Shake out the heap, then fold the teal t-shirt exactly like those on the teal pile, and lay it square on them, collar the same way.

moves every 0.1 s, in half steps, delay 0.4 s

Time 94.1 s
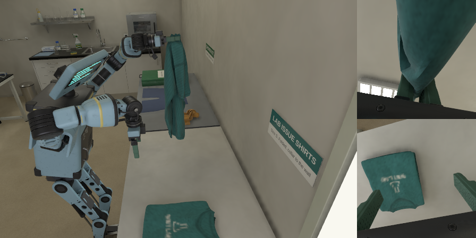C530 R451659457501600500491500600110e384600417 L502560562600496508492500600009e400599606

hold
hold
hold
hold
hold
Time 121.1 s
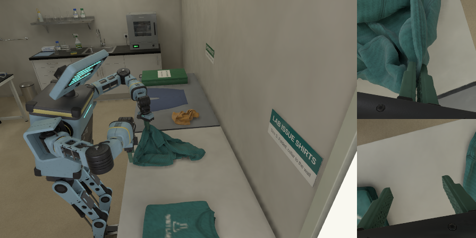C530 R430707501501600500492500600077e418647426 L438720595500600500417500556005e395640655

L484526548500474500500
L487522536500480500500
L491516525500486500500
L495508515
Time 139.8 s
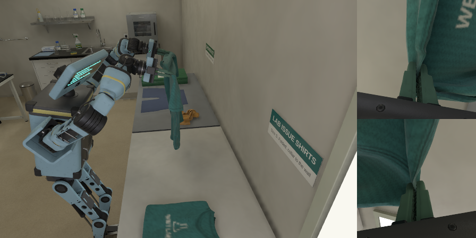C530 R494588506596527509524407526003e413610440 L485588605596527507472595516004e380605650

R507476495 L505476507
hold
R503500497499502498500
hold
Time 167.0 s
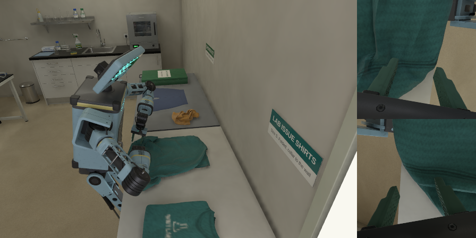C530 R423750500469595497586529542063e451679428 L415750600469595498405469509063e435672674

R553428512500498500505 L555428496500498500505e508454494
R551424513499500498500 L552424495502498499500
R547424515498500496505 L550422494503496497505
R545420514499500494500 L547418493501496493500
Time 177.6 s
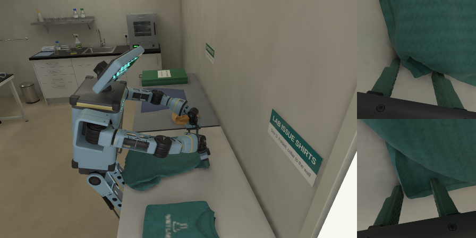C530 R542762539526597502492500600040e473682491 L523763626500600500400500491050e454682648

hold
L501504502500500500497
R500502500498500501497
hold
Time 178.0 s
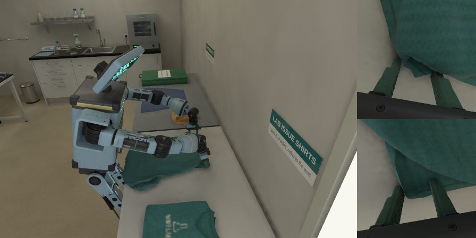C530 R542762539526597503492500600040e473682491 L523763626499600500400500491047e454682647

hold
R502502499500500500490 L501504502499500498490
R502502499500500500490
hold
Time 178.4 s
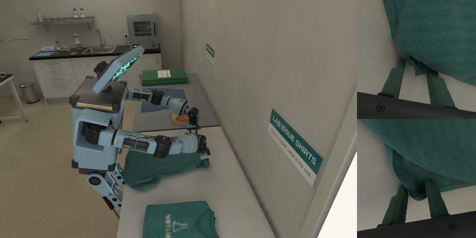C530 R542762539526597502492500600028e473682491 L523763626499600500400500491034e454682647

L503504501500500500497
L503504501500500500490
L503504501
R500502500500500500503 L500504500500502500509
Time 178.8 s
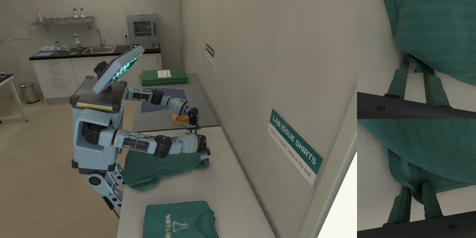C530 R542762539526597502492500600018e473682491 L523763626500600500400500491025e454682648

hold
R501502502500500500497
hold
R500502500500500500490
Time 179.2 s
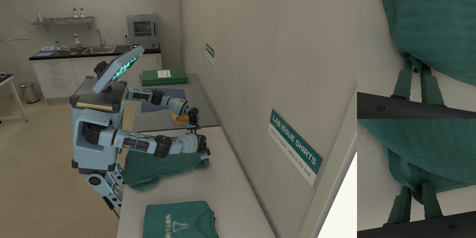C530 R542762539526597502492500600018e473682491 L523763626500600500400500491015e454682647

hold
R502502499500500500510
hold
R500502500
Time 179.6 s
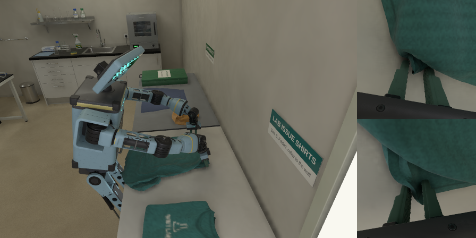C530 R542762539526597503492500600018e473682491 L523763626500600500400500491024e454682647

hold
hold
hold
hold
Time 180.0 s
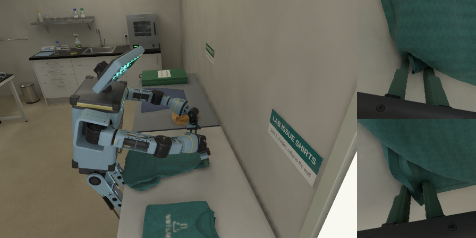C530 R542762539526597503492499600020e473682491 L523763626500600500400500491024e454682647

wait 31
R500502500498500501490 L500504500500500500488
hold
hold
hold
hold
hold
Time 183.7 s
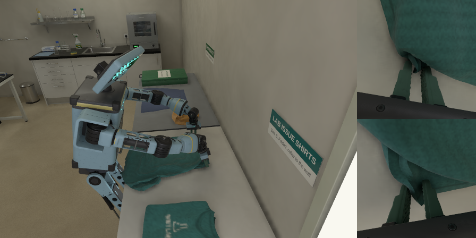C530 R542762539526597502492500600012e473682491 L523763626500600500400500491012e454682647

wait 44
R500502500500500500495 L501504502499500498494
R500502500500500500495 L501504502499500498494
L501504502500500500495
R503502501
hold
hold
hold
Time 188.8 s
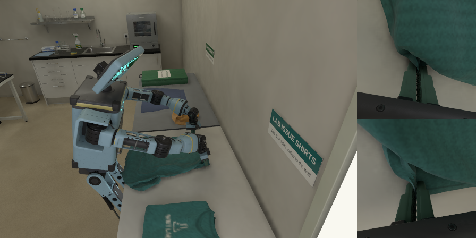C530 R542762539526597502492500600004e473682491 L523763626500600500400500491004e454682648

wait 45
R502490499499500498500 L504490498500502496500
R500476496 L504474500501504493500
R502458490500500496500 L504454500501506491500
R501448487500500496500 L504444500501510491500
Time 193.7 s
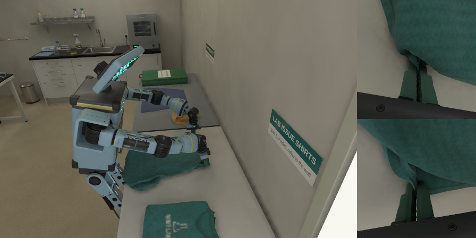C530 R542762539526597502492500600004e473682491 L523763626500600500400500491003e454682647

R502444484500500496500 L504438500502514488500
R505444481500500496500e509466459 L506440499503516488500e490464533
R505446476502500495500e506466458 L509442501503516488500e492464527
R503448472501500493500 L512442497503516488500
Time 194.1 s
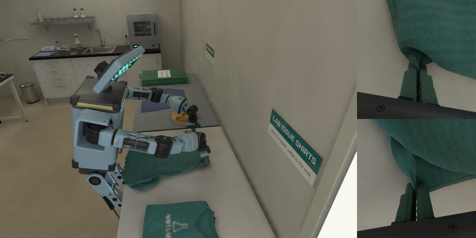C530 R542756538528596502492500600004e475680487 L524756626505600501400505495003e452679652

R505446470499500494500 L516444496505516487500
R506450467499500494500 L515448494505518487500
R509450466501500493500 L517450495505520487500
R510454461501500493500 L521452493505520487500
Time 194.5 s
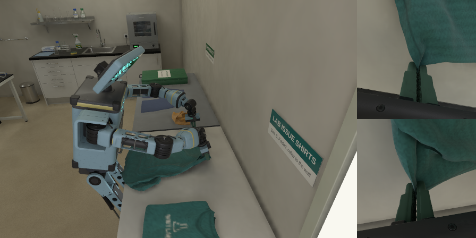C530 R543743534532595503492500600004e476673478 L525743626515599502401515507003e450672659

R509456459499500494500 L522454491508520488500
R510458457499500494500e492474460 L523456488508520488500
R512458456501500493500e491474458 L523458488508520488500
R510460457501500493500 L524460490508520488500
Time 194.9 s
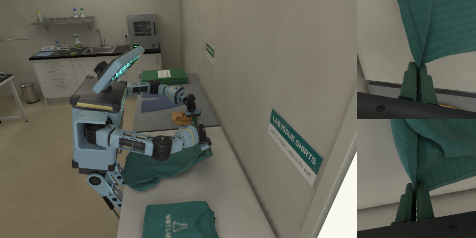C530 R544731526538593503492500600004e476667468 L529731625525597503405524522003e449666662

R509466459499500494500 L522468491508518488500
R510470461499500494500 L520472491506516489500
R507478471500500496500 L517480493506514493500
R504486479501500497500 L513486495505510496500
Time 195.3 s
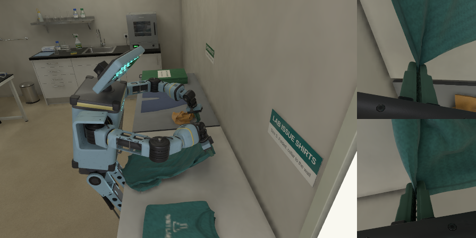C530 R547722516543590504492500600004e474662459 L534721623535594504413531538003e450662662

R503494488 L506494499503504497500
hold
R500500500 L501500502
hold
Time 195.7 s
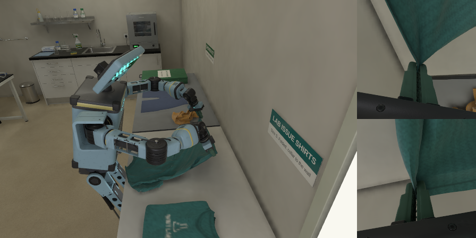C530 R548716509546588504491500600004e472659452 L538716620541591504420534549003e451660661

hold
hold
hold
hold
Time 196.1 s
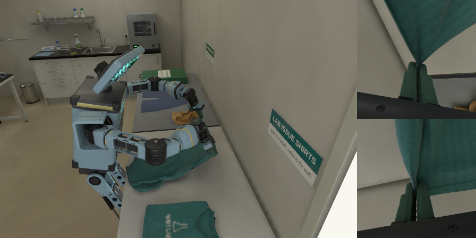C530 R548715508547588504491500600004e471659450 L539715621542591504421535550003e451659661

hold
R508510499499502498500 L509510501501502497500
R517520499500502496500 L520520500500502496500
R524532501499500494500 L530534500501502493500
R531540502499500494500 L539542501502502490500
R533546501501500493500 L539546501502504490500
R531546502501500491500e504520520 L537548500502504490500
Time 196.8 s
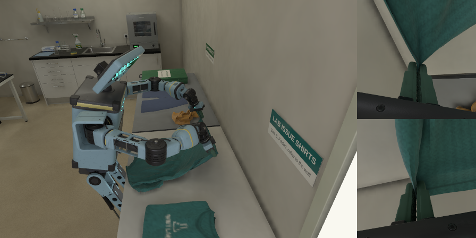C530 R549717508547588504492500600004e471660451 L540716621543590504422536551003e451660660

R530546500501500491500 L538548501502502490500
R529546503501500491500 L535550500502502490500
R529552501501500491500 L533552501502504490500
R527552502501500493500 L531552502503504492500
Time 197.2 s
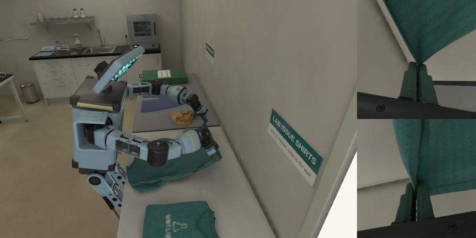C530 R556726508552586504492500600004e472665455 L549726620549587504425540553003e454665655

R526552500501500493500 L529552501503502492500
R525552502501500491500 L526554500503502492500
R522554501499500492500 L524558501501502493500
R522554501499500494500 L522556501502502495500
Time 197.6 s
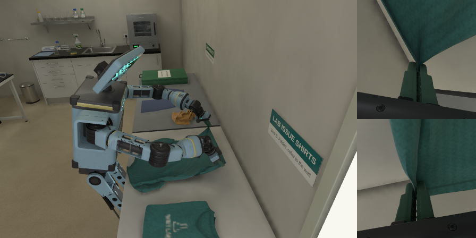C530 R562737509557582504492500600004e473670460 L556737621555584504429544556003e457671649

R520550500502500495500 L520550502502502495500
R515542500502500495500 L516544502
R512532502500500496500 L511534500501500497500
R507524501498500496500 L506524499
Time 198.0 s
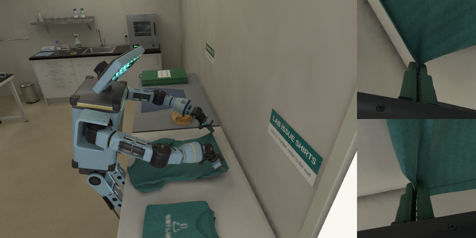C530 R568749509561579504492501600004e473678467 L562749620559581504433546558003e459678639

R504514500 L503514501
L501506502
L500500500502500499500
hold
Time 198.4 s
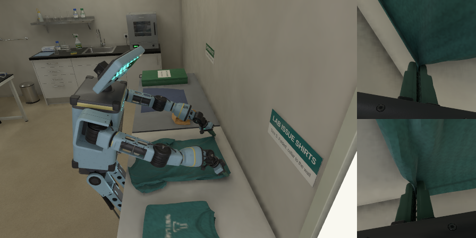C530 R571758509563577505492500600004e472684475 L565758620561579505434547559003e460684626

hold
hold
R499500498500500500516 L500500500500500500514
hold
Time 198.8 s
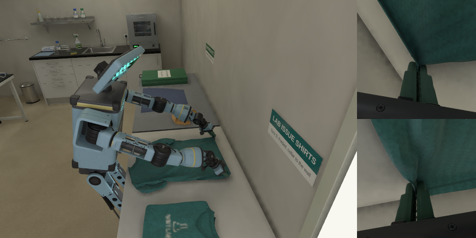C530 R571759509564577505492500600004e472685477 L565759621561579505434547559003e461686622

hold
hold
R501500502500500500520 L500500500500500500518
hold
hold
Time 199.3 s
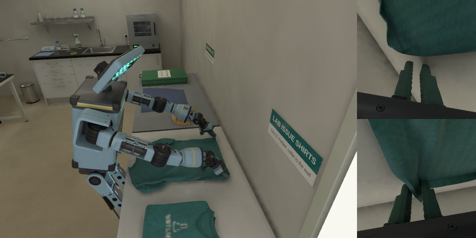C530 R571759509564577505492501600020e472685477 L565759621561579505434547559017e461686623

hold
hold
hold
R496480500501500502504e505480481 L496480500499500503505
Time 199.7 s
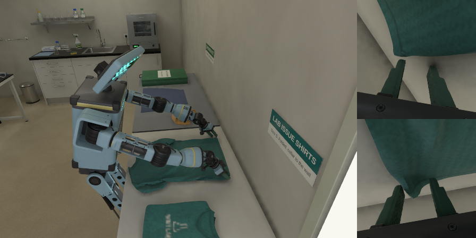C530 R571759509564577505492501600040e472685477 L565759621561579505434547559035e460686623

R490456498502500504512 L489456500500500504517
R482434494501500506500 L479430502499500507500
R474426496499500509512 L467424499498502510513
R468416496499500513500 L460416498501506513500
R458418498498500520511e504444457 L452416494505512517510
R452422501497498523500e503444466 L448418490507518521500
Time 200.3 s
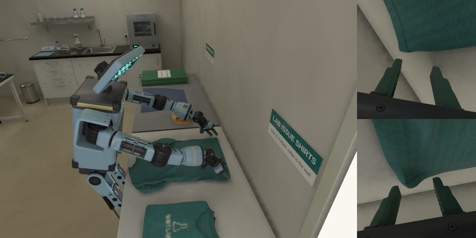C530 R570754509563577505492500600052e473681473 L564754621560580505434546559052e460682630

R449428502497498523509e500450474 L445426489510524524510
R449432502497500523500 L446432486510526524500
R449438502498500525510 L446438486509526522510
R447442503498500525500 L446440486509528522500
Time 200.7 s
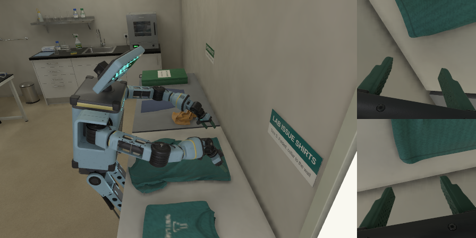C530 R563736508555583505492500600075e474671462 L556737620552585504432539562075e457671647

R445438504497500523506 L444436485509528522506
R439434504497500523500 L438432483507526521500
R432432505498500525503 L433430481505526522500
R430430504498502525500e496458491 L430428480504526524500
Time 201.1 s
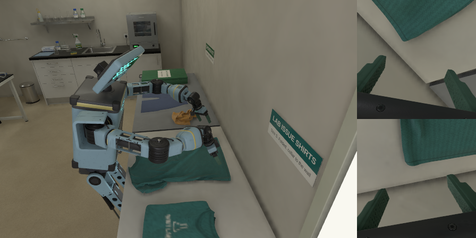C530 R552721509540592504491500600094e474661457 L544722618538592503440523576095e455661654

R428430505498502525500e497456493 L430428478501526523505
R424430506498500525500 L427430477501526523500e492458506
R423432507498500525504 L424432476499526524500
R421432508497500523500 L425430471499524524500
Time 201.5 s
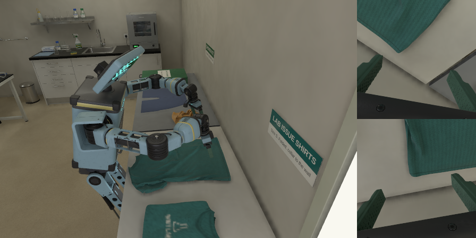C530 R539707510524597502491500600103e473654454 L530707614524597502454510588101e453653658

R418440507497500523500 L423438472499524524504
R424442506498500520500 L429442471499522522500
R433450507499500518503e491460495 L437448475497520519500
R446462506498500516500e492458497 L449460478496516517500e497472497
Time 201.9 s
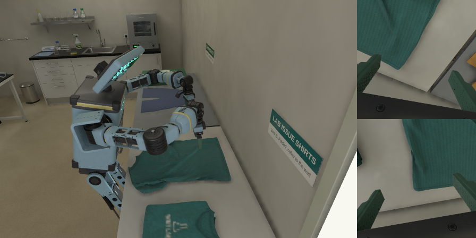C530 R523691512507600501492500600107e472645452 L514691610508600500471502596106e451644660

R458470505498500512500e493468499 L461470484497512512500e494466496
R477484503499500507500e496482500 L478482490499506507500e497476497
Re498492501
R500502500
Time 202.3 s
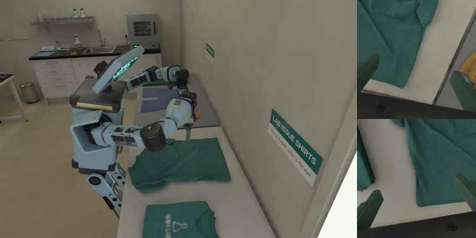C530 R506679513492600500491500600110e470638451 L499679604492600499486499599110e451639659

hold
R498500501 L498500501
R484508494501500502500 L484506503499500503500
R468516485500500504500 L466514506500500504500
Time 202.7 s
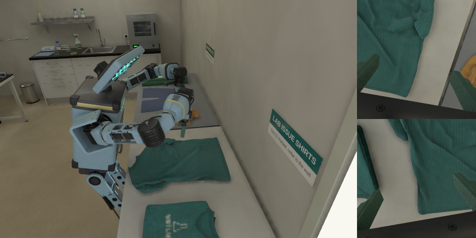C530 R500675514487599499491500600110e469634451 L493675602486599499492500600110e450634659

R446526475499500509500 L444526511499500507500
R428532468500500511500 L424534515498500510500
R420538465500502511500 L413538515498500512500
R418538465498502512500e470516450 L413538515501500513500e465518541
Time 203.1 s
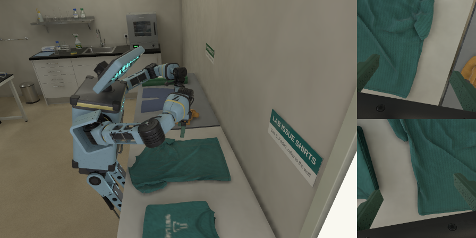C530 R499675514486599499491500600110e469634450 L492675602485599499492500600110e449634660

R417538464499500513500 L413538515499500513500e461516541
R419536463499500513500 L414538517499500513500
R425534467498500512500 L421536514498500512500
R434530472498500512500 L429532513499500509500
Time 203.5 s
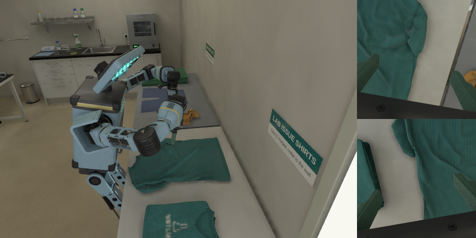C530 R484682507479598499492499600110e464639440 L476682605479598498492501600110e443639668

R449524478499500509500 L444524511499500509500
R462518483501500506500 L460518508
R478510490 L478510505500500504500
R492504497
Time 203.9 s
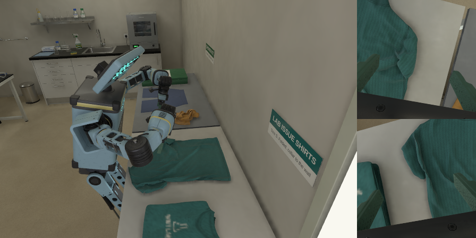C530 R467690500471596498492500600110e457643429 L458690608470595497492501600110e435643677

L500500500
hold
R502500499500500500494 L502502499500500500494
R502514499499500498500 L509514501500500496500
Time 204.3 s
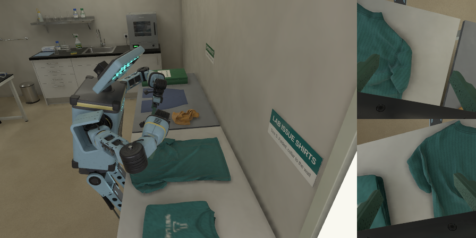C530 R458694496466594498492499600110e453646425 L448694610466594497492501600110e430646680

R502534499499500494488 L523532503501500491487e502506499
R504556500502500488500 L536556504502500488500e506514498
R507572501504500483488 L550574505502500484487e509524496
R509582501502500480500 L556582504502500480500
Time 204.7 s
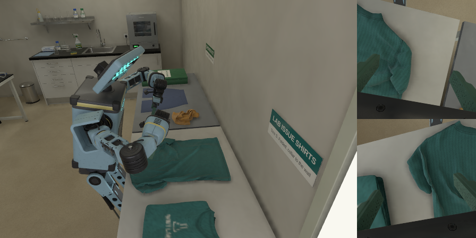C530 R458694496466594498492499600104e453646425 L448694610466594497492500600104e430646680

R509584501502500480488 L556584504502500480487
R507580501502498480500e494528496 L557582506502500480500
R506580499502498480491e495526498 L557582506501500478490
R507574501503500481500 L553576506500500480500
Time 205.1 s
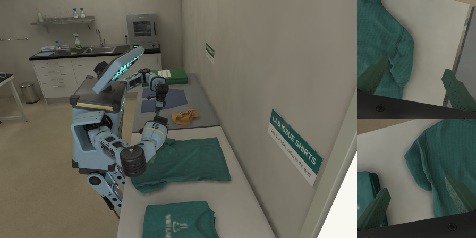C530 R459706496474597498492499600080e452650424 L456706611474597498492500600078e432649679

R506566499503500486496 L545568505501500482495
R506550499502500488500 L538552503501500487500
R504538500501500491500 L527538502500500489500
R503522501501500493500 L516522502
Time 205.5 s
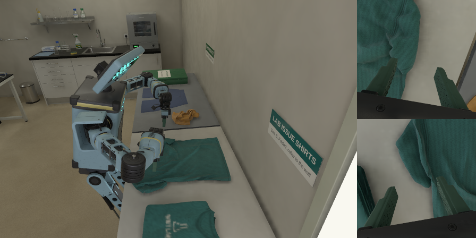C530 R460724496489599499491500600059e451657423 L468724612489599499492500600055e434657678

R500508500
hold
hold
R506512498500506500500 L500512500502498499497
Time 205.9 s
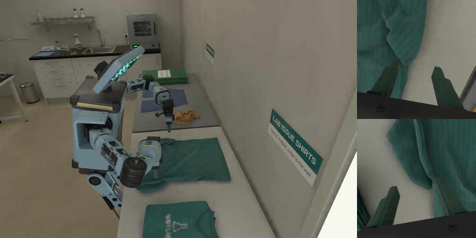C530 R462737496498600500491500600055e450663423 L476737613499600500492500600050e436662676

R513524495500512500497 L498524501502498499494
R518538490500518500500 L496538502
R521550489500520500500 L496548502500500500496
R518556490500516500500 L498556501e505520491
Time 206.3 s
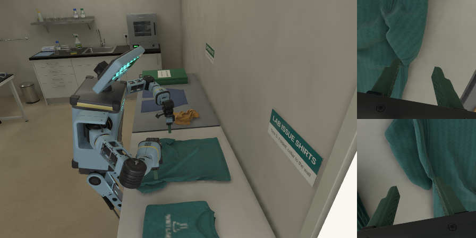C530 R462738496500600500491500600055e450664423 L477738613500600500492500600050e436663676

R513558495499512498500 L498558501e507520491
R506558498e507522512 L500558500
R500558500500502500497e507520512 L501560502
R503542501 L503544501
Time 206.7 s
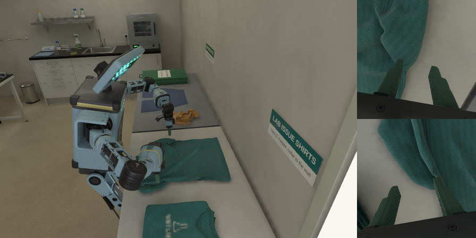C530 R465746494499600500504500600052e449667423 L476746613500600500491500600040e436666675

R500530500 L498530501
R500514500 L497514499
L498510501
hold
